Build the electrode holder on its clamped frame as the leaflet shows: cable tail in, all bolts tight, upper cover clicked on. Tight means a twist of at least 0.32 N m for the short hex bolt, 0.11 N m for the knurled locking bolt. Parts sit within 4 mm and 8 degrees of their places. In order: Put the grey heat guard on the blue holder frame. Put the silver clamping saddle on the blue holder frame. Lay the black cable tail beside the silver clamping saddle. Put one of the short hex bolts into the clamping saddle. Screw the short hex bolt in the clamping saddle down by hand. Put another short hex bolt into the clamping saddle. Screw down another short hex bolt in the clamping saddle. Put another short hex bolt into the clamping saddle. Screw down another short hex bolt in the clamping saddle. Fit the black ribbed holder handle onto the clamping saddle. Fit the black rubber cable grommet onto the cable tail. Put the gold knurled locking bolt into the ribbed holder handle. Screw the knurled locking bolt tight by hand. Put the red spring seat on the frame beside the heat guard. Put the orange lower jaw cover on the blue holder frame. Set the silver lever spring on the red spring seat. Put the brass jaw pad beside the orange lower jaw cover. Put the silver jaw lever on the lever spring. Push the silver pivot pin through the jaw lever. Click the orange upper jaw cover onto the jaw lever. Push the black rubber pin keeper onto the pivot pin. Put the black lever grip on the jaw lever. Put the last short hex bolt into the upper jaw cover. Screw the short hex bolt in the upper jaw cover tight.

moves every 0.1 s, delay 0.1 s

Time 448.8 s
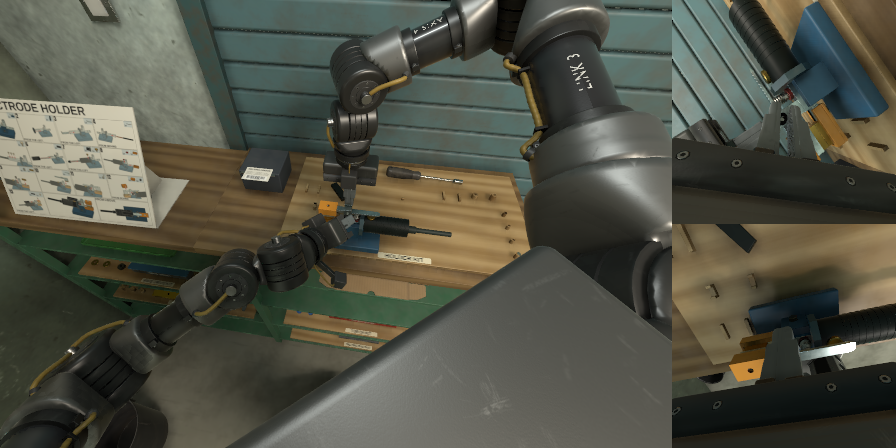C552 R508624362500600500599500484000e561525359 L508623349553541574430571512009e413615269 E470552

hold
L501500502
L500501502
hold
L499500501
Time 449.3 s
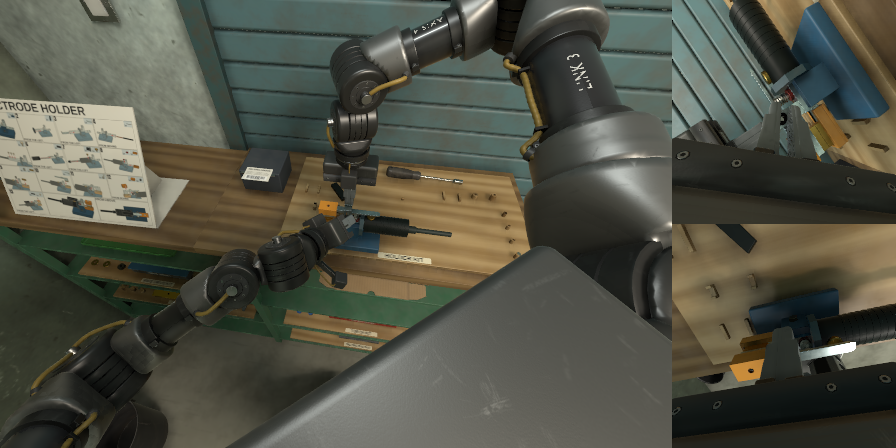C552 R508624362500600500599500484000e561525359 L508623349553541574430571512009e413615270 E470552

hold
L500499502
R500500499 L500499504
L500499505
L500499506
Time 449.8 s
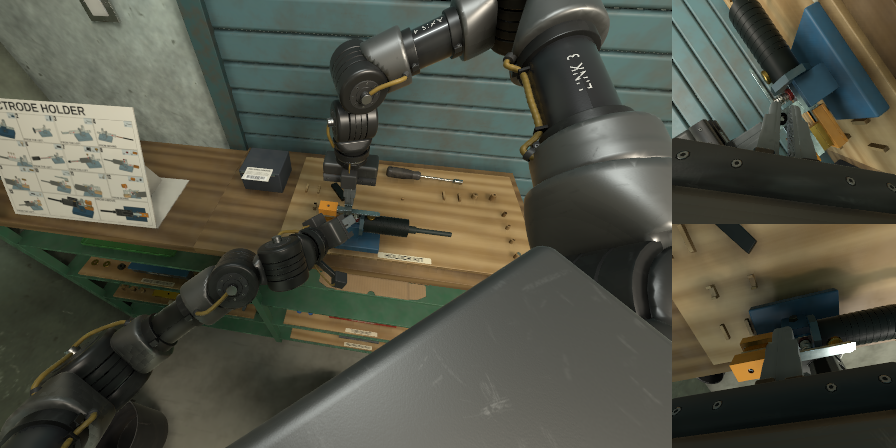C552 R508624363500600500599500484000e561525359 L508623349554541574430571512009e413615270 E470552

R500500499500500500500 L500500499
hold
hold
hold
hold
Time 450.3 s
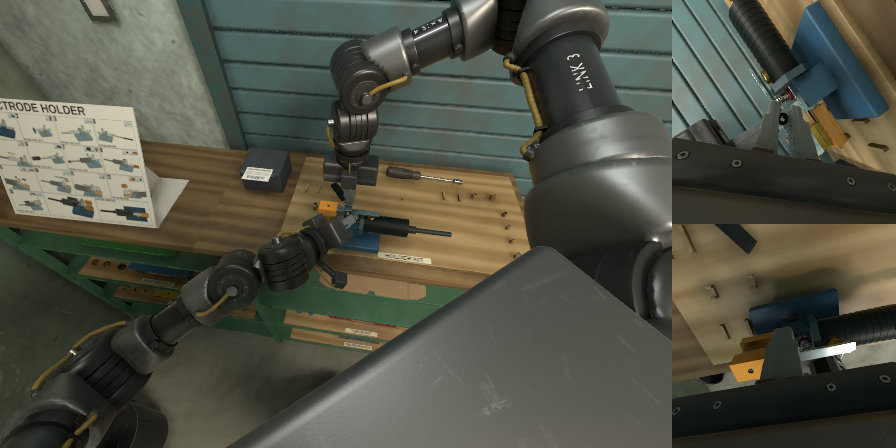C552 R508624362500600500599500484000e561525359 L508623349553540574430571512012e413615269 E470552

hold
hold
L499499500
R499500499
L499499501
L499500501
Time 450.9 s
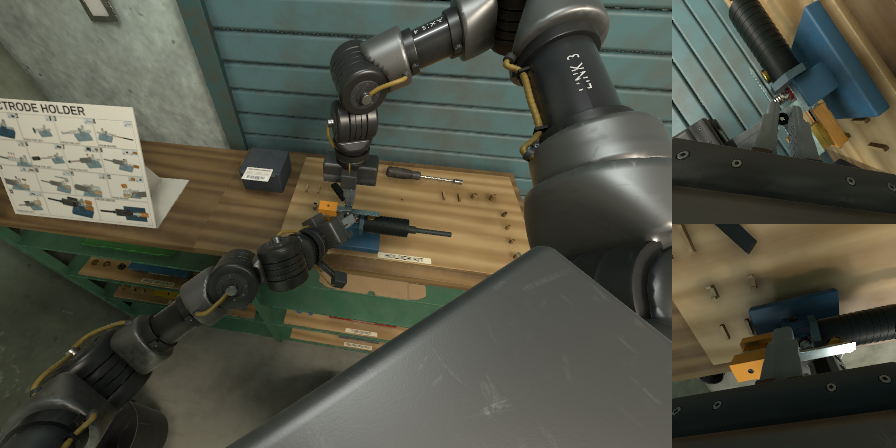C552 R508624362500600500599500484000e561525359 L508623349553541574430571512013e413615269 E470552

L499499501
hold
L500498500
hold
L501499500
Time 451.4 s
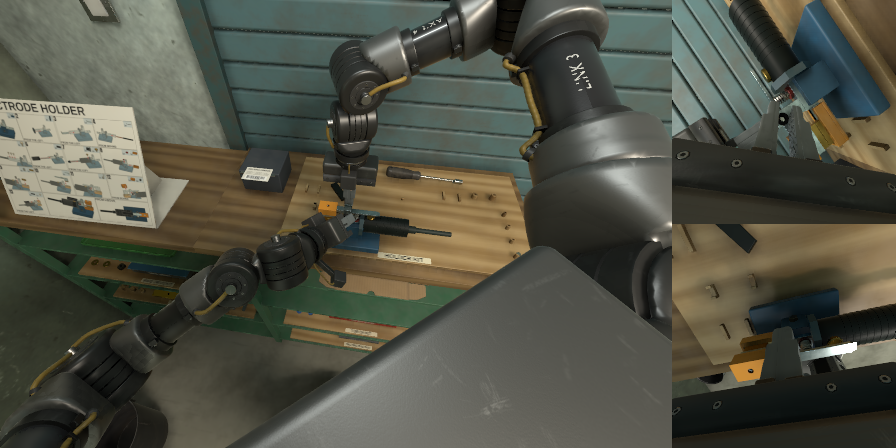C552 R508624362500600500599500484000e561525359 L507623349553541574430571512013e413615270 E470552

hold
L502500499
hold
L501501499
hold
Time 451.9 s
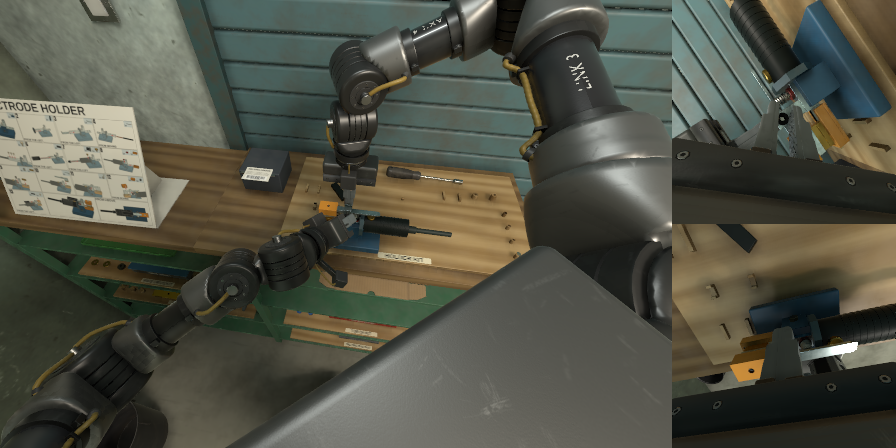C552 R508624362500600500599500484000e561525359 L508623349553541574430571511013e413615270 E470552

L500502500
L499501500
L498501500
L498500500
hold
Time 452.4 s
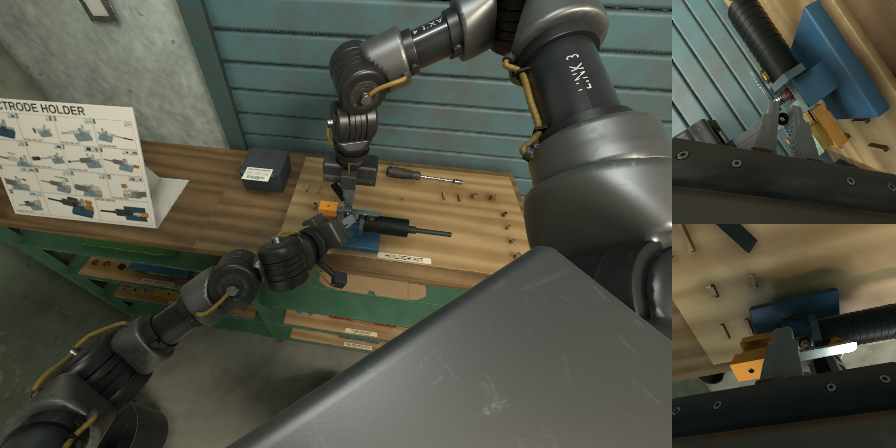C552 R508624362500600500599500484000e561525359 L507624349553540574430571512013e413616269 E470552

L500499500
L501499501
L501499502
L501499503
L500499504
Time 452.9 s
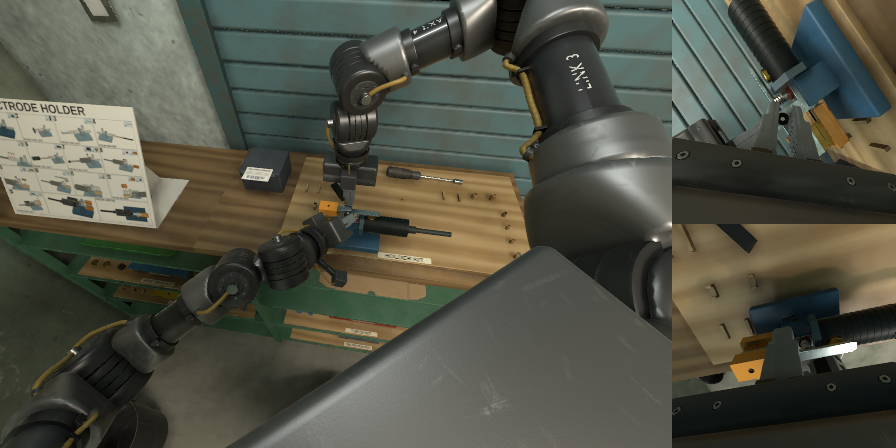C552 R508624362500600500599500484000e561525359 L508623350553541574430571512013e414615270 E470552

L500500504
L501500504
hold
L500500500
hold
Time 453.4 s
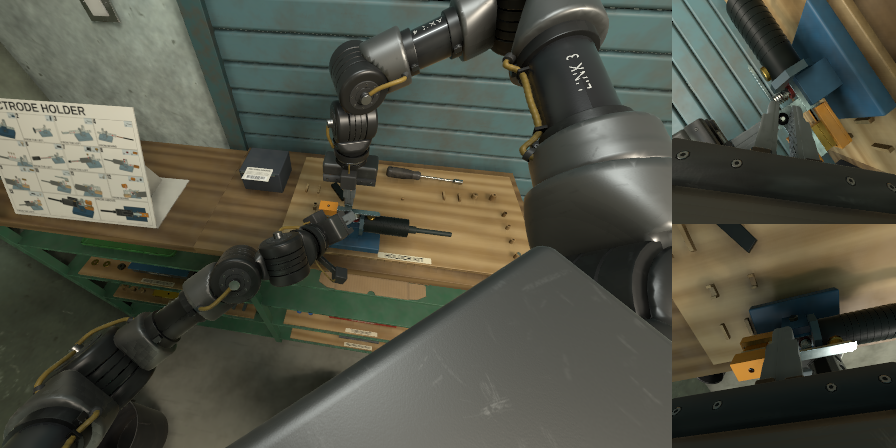C552 R508624362500600500599500484000e561525359 L508623351553541574430571512013e414615270 E470552

hold
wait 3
L500500500500500500510
L500499500499500500507
hold
hold
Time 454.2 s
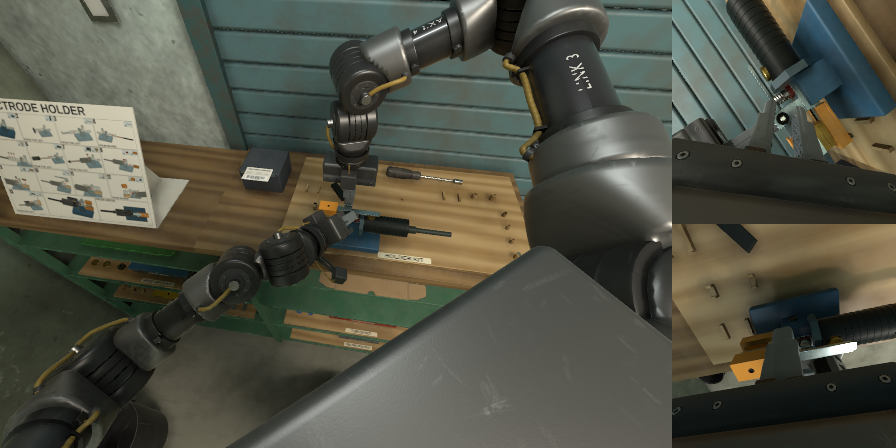C552 R508624362500600500599500484000e561525359 L508623351553541574430571511020e414615270 E470552

hold
hold
R501493504 L495496492
R501486508500502500500 L487492484
R500482510500511500500 L474490476499502504500
R498486510500521500500 L463490473497504508500e464480500
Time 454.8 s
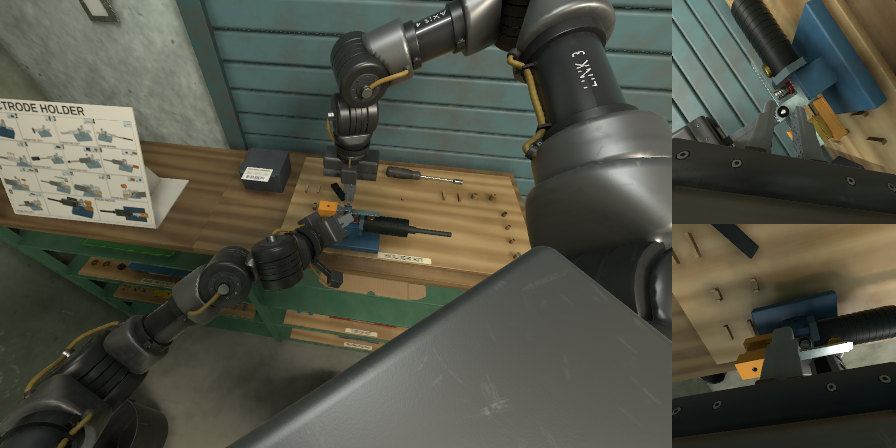C552 R508621364500600500598500482000e562524358 L504621347553541574430570511020e412615269 E470552

R497495512500531500500 L452491472494506513500e455462508
R497504514500536500534 L444493473493508516500e451449510
R498509515500539500500 L439494472492509518500
R498510515500540500500 L438494471491509519500
R498509515501540500500 L437493469491509519500
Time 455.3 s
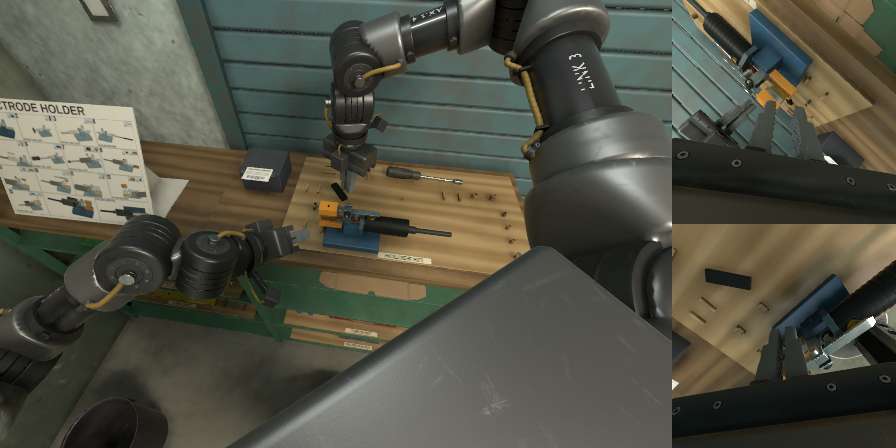C552 R507620371500600500573500431012e562525358 L479617333549560563417553515020e390598270 E470552

R497509515501540500500 L438493470491509519500e457435493
R498509515501540500500 L437493469491509519500e457425487
R497509515500540501500 L436493470491509519500e461422481
R498509516500540501500 L436492469490510518500e466434474
R498509515500540500500 L437492468489511516500e470443469
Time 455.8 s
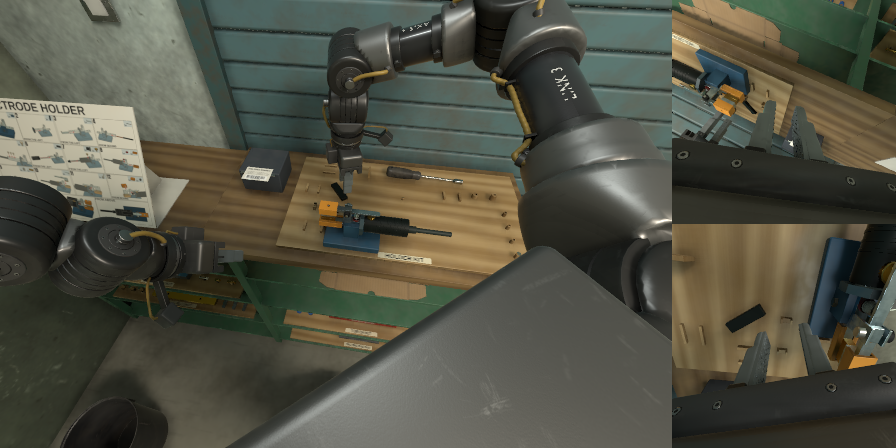C552 R506625379500600500512500401034e560531360 L448614318535581547407527523020e370566265 E470552

R497509515501539500500 L438492468488512514500e475449465
R497509515501539500500 L438491468488513513500e480450464
R498509515500539500500 L438491469488513513500e485456466
R498509515500540500500 L437490469488513513500e491454468
R498509515500539500500 L439491468487513513500e496454472
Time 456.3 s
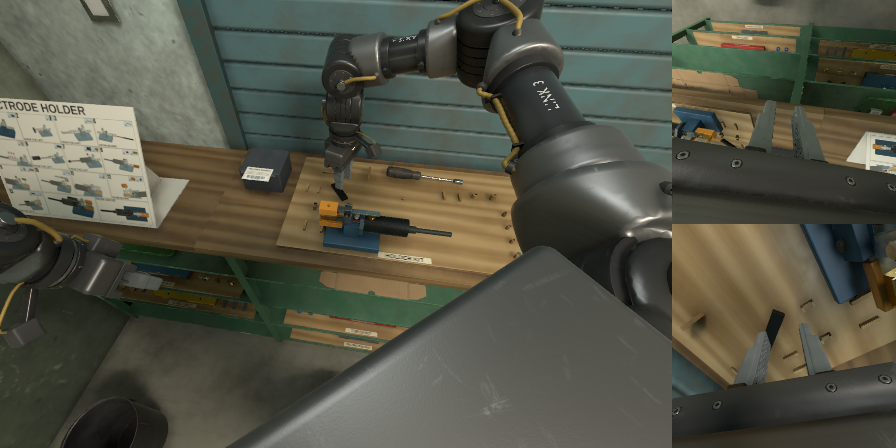C552 R505629386500600500446500416034e557538362 L418610303522594525409511539020e357541248 E470552

R498509514501537500500 L438490469488513513500e501452474
R498507512501530500500 L440490470488512513500e504456478
R498505508500521500500 L445491473489511511500e506464483
R499502504500511500500 L457492478492509509500e506472487
L470494485494506507500e505482494
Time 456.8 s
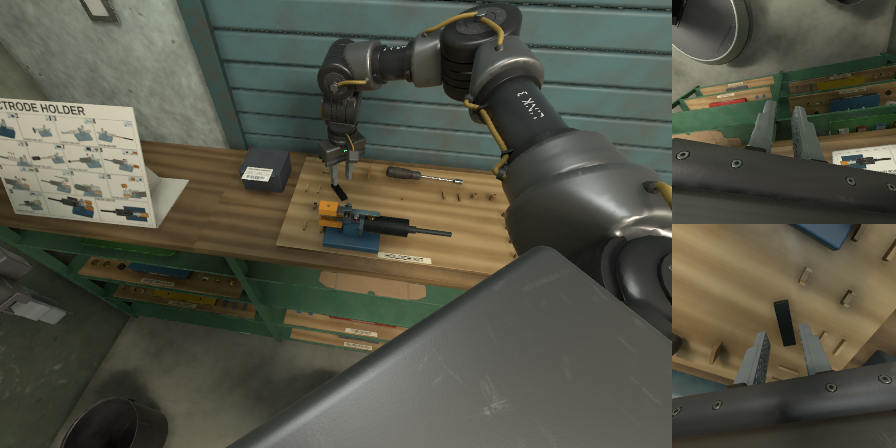C552 R504633392500600499411500454034e553543363 L389606289505600504417502556020e357521235 E470552

L484497492
hold
hold
L500500500500501500500
hold
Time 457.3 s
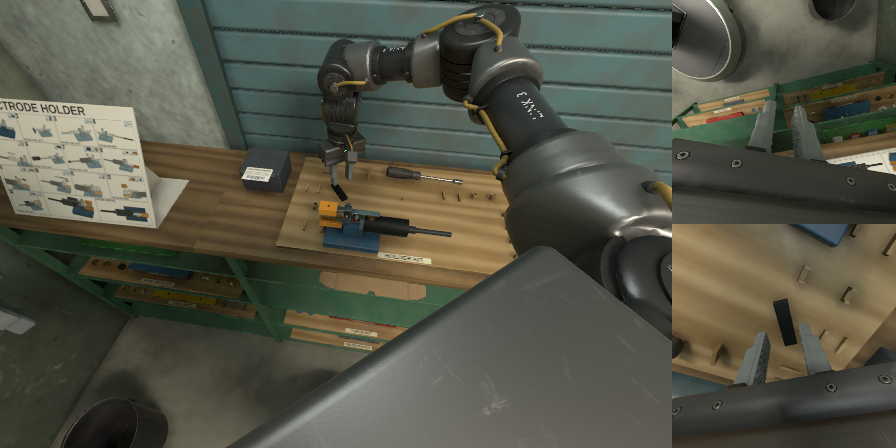C552 R504633392500600500411500455034e553543363 L383605286500600500419500559020e358516233 E470552

hold
L500499500
hold
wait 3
R500510500 L500499500
R500521500
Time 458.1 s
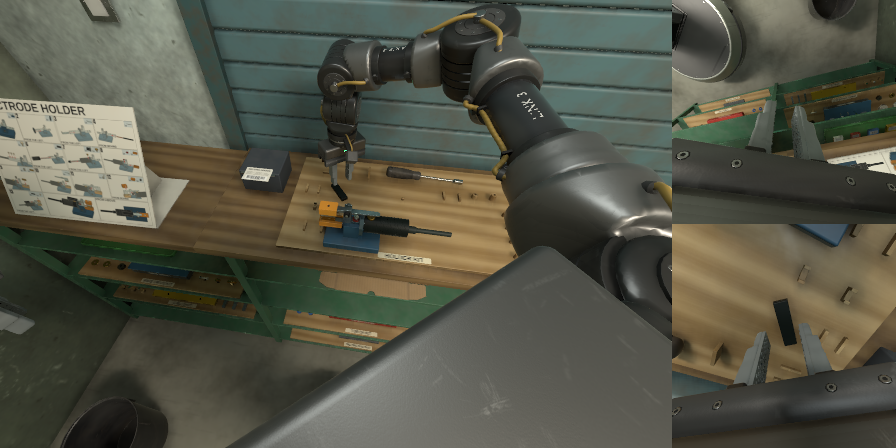C552 R504633392500600500411500455034e553543363 L383604286500600500420500560020e358516233 E470552

R500529500 L500500501
R500529500
R500523500
R500515499
R499507499
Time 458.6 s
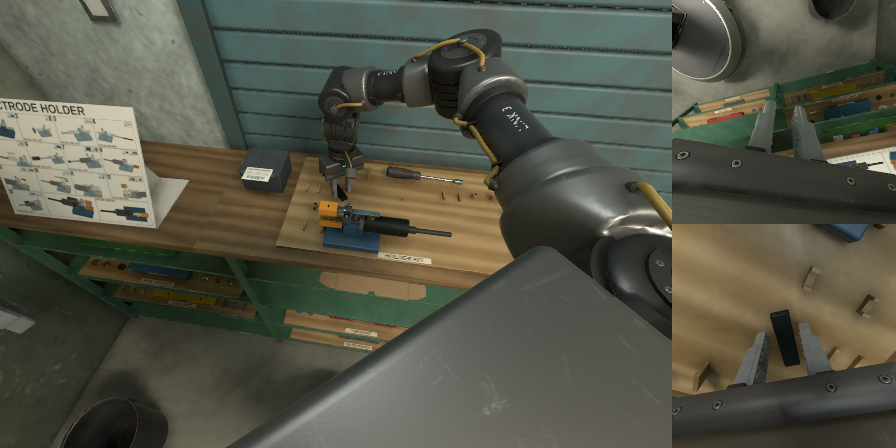C552 R504646392500600500411500455034e551551363 L383604286500600500420500560020e358516233 E470552

hold
R500500500
R501500500500501500466
hold
hold
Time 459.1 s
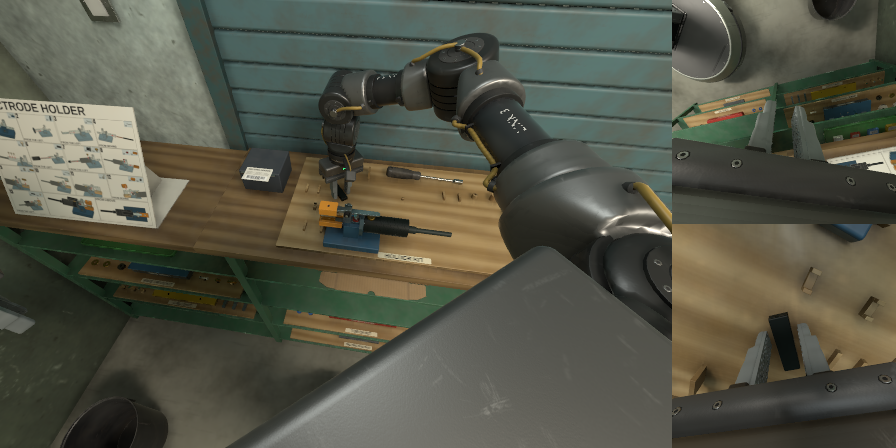C552 R504647392500600500411500455024e551552363 L383604286500600500420500560020e358516233 E470552

hold
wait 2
R500489500
R500476500
R500461499500499501500
R504455495500497500500e511468498
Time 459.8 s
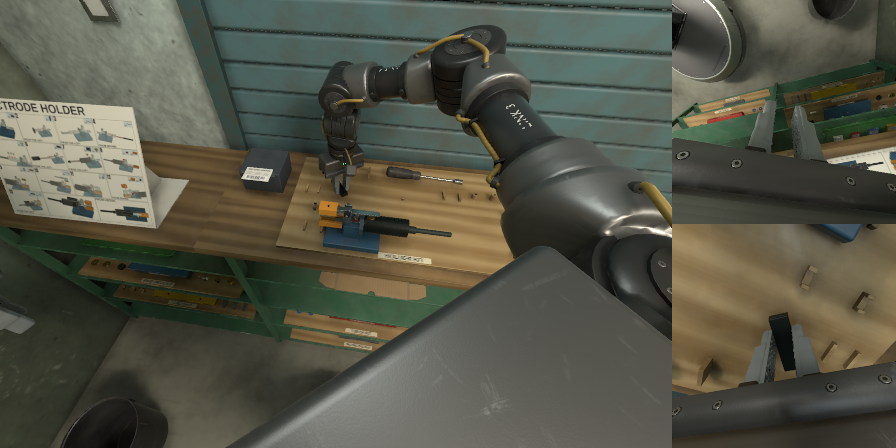C552 R504641392500600500411500455019e552549363 L383604286500600500420501560020e358516233 E470552

R517457482500488500500e526460495
R532466466500479500500e543463492
R543475454500472500500
R547479451499470500500
R548483450499469499500
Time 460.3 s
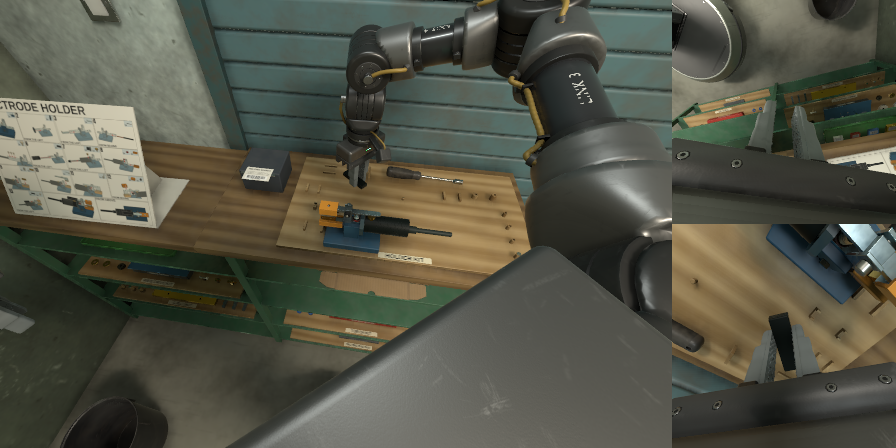C552 R516623378499600501428500431019e568533360 L383604286501600500420501560020e358516233 E470552

R546484451499469499500
R546484450499468499500e551490479
R544487452499470499500e547488477
R537502460499475500500e536497481
R526518471499482500500e522510490
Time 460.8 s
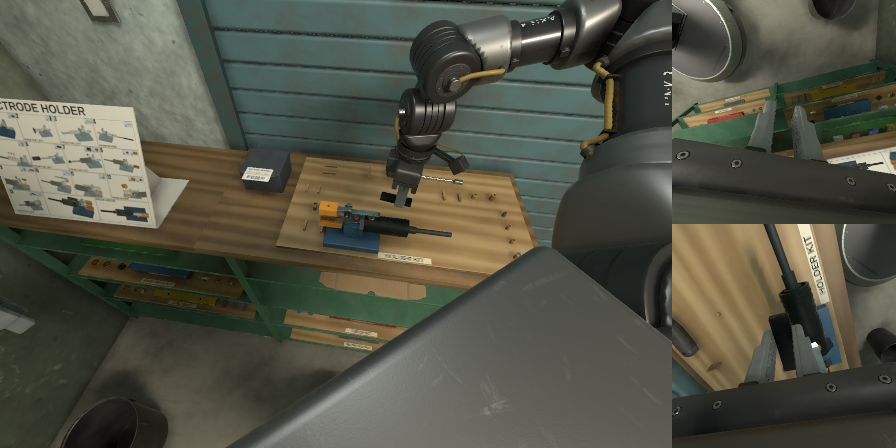C552 R538616355499600501472501404019e594528351 L383604286501600500420501560020e358516233 E470552

R507523486e503513502
R492516498
R489508502
R495502501500499500500
hold
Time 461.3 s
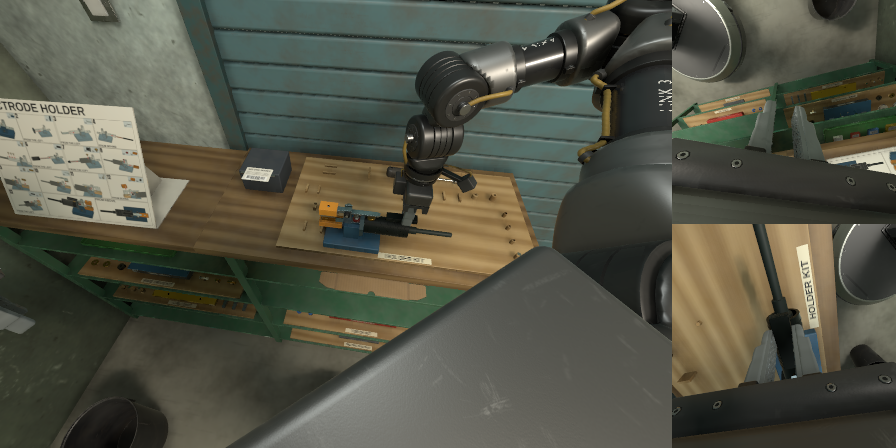C552 R540624349500600500483500401019e597532350 L383605286501600500420501560020e358516233 E470552

hold
hold
hold
hold
R498500500
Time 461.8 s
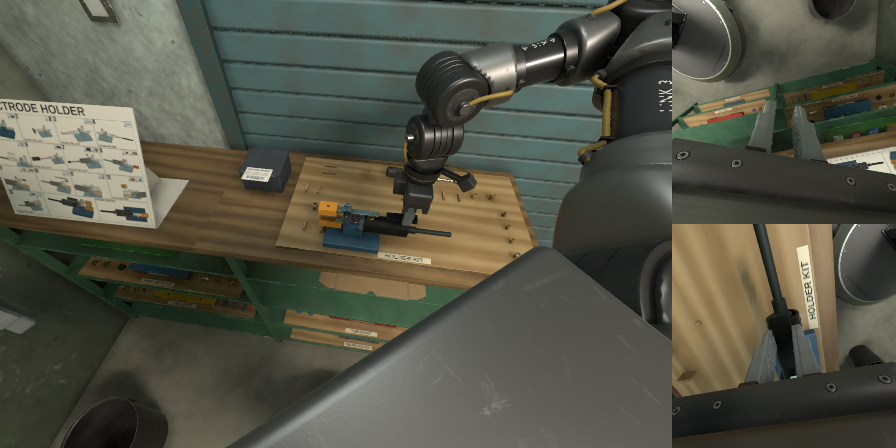C552 R540624350499600500484500401019e597532350 L383605286500600500420500560020e358516233 E470552

hold
hold
hold
R495498501501500502500
R490497501501500503500
R491497501500500503500
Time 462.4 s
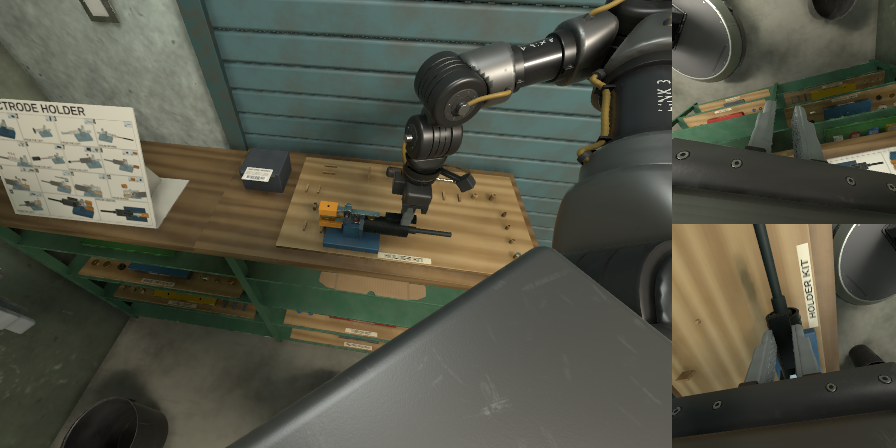C552 R539624350499600500484500401019e596532350 L383605286500600500420500560020e358516233 E470552

hold
R500500500
hold
hold
hold
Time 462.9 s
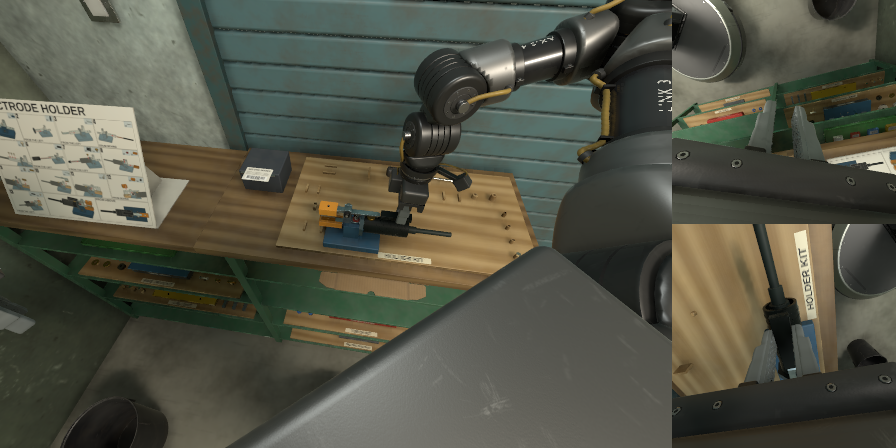C552 R537623350496600500484500401019e596532350 L383604286500600500420500560020e358516233 E470552

hold
R501500499
hold
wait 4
R499500501
R497500501
